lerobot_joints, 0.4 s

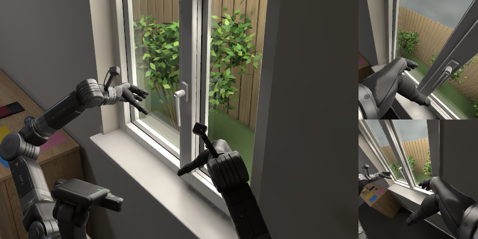R joints 121 35 -44 91 -72 89 -100, 319 -56 1517, -16 75 -64, 97 24 4, 96, tips 15 -12 123, 21 106 124, 4 106 125, -13 107 122, -28 104 102. L joints -26 107 69 100 79 -75 101, 480 413 1396, 67 -45 -59, -55 -83 0, 96, tips 15 12 123, 21 -104 125, 4 -106 126, -13 -107 122, -28 -104 102. Torso joints 339. Camera -321 -817 2286, 51 66 -55, 79 -61 -1
{"right_j1.pos": 121.1, "right_j2.pos": 35.2, "right_j3.pos": -44.0, "right_j4.pos": 90.9, "right_j5.pos": -72.2, "right_j6.pos": 89.1, "right_j7.pos": -99.5, "right_grip.pos": 100, "right_thumb_x.pos": 14.9, "right_thumb_y.pos": -12.0, "right_thumb_z.pos": 123.1, "right_index_x.pos": 21.1, "right_index_y.pos": 105.6, "right_index_z.pos": 124.2, "right_middle_x.pos": 3.9, "right_middle_y.pos": 106.3, "right_middle_z.pos": 125.3, "right_ring_x.pos": -12.6, "right_ring_y.pos": 106.7, "right_ring_z.pos": 121.6, "right_little_x.pos": -28.1, "right_little_y.pos": 104.3, "right_little_z.pos": 102.2, "left_j1.pos": -26.3, "left_j2.pos": 106.9, "left_j3.pos": 69.5, "left_j4.pos": 100.2, "left_j5.pos": 79.4, "left_j6.pos": -75.1, "left_j7.pos": 100.5, "left_grip.pos": 100, "left_thumb_x.pos": 15.3, "left_thumb_y.pos": 12.1, "left_thumb_z.pos": 122.8, "left_index_x.pos": 21.2, "left_index_y.pos": -104.4, "left_index_z.pos": 124.7, "left_middle_x.pos": 3.8, "left_middle_y.pos": -106.5, "left_middle_z.pos": 125.7, "left_ring_x.pos": -12.7, "left_ring_y.pos": -107.0, "left_ring_z.pos": 121.8, "left_little_x.pos": -27.8, "left_little_y.pos": -103.9, "left_little_z.pos": 102.5, "t1.pos": 338.8}

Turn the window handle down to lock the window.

{"done": true}
